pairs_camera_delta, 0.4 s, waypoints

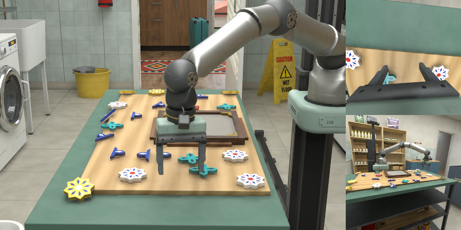R 19 125 1143, 1 95 31, -99 5 -14, 86. Camera 529, -1 -95 -31

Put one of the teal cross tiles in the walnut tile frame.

position x=+56 y=-4 z=+57 rotation rx=+0.1 ry=+8.9 rz=+3.2
